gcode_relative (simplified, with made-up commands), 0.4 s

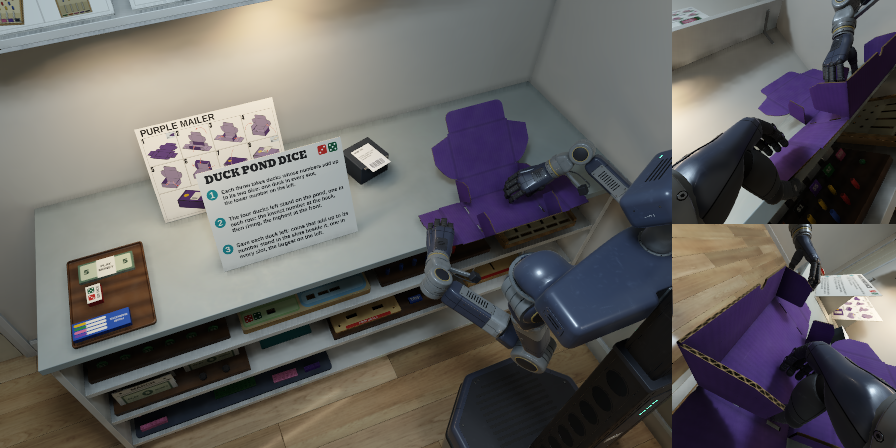R 524 -140 19, 31 1 -95, 4 100 2, 50, tips 15 14 124, 21 79 125, 4 79 126, -13 80 121, -27 82 109. L 461 169 20, 53 -35 -77, -64 42 -64, 51, tips 16 -14 124, 21 -79 125, 4 -80 126, -13 -80 121, -28 -82 109. Base. Camera -343 815 1290, 60 -22 -77, -36 -93 -1

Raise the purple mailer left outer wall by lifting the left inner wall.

T1 G91 G1 X0.1 Y0.6 Z0.1 A0.0 B0.0 C0.0 S52.9
T2 G91 G1 X0.5 Y-19.9 Z61.9 A1.4 B2.7 C-10.1 S49.9
